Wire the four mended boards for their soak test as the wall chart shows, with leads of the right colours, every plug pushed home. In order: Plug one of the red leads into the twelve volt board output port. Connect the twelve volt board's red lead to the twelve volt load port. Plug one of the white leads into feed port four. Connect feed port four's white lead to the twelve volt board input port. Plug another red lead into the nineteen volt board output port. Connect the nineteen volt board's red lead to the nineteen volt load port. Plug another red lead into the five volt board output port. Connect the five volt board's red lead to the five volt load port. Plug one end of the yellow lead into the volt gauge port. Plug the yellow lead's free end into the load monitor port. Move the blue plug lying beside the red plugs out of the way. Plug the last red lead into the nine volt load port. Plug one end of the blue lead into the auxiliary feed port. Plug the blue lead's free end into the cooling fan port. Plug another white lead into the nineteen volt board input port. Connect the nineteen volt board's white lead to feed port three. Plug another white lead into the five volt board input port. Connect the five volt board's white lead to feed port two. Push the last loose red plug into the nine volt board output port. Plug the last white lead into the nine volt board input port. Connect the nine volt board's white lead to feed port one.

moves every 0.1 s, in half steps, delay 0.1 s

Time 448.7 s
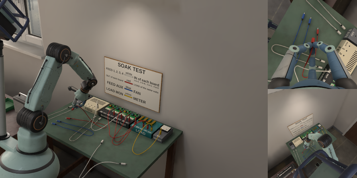C527 R407749665457589513555514582002t500492647i509504647m493504647e403634606

R538430482476562474500i484497491
R538434482480564474500i484496491
R538438482484566474500
R540438481492568475500i486495491
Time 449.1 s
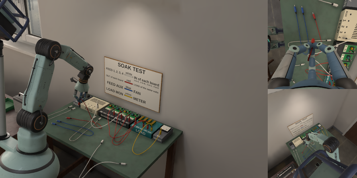C527 R417734661481598512588511545002t500492647i506505646m491504647e394625593

R538440482498566475500
R538436482501564478500i487494492
R538432482505556481500t500503498
R540420481505534487500t500505497i488493492
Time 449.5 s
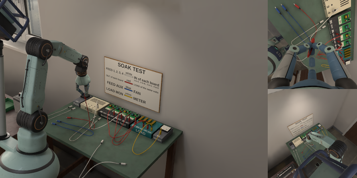C527 R426721657505599514600495498002t500492647i505504646m490504647e386620581

R540408481506510493500i489493492
R534400483508502492500t500505498i490493493
R525398487511500491500i491492493
R514396492513500490500t500506498i492492493
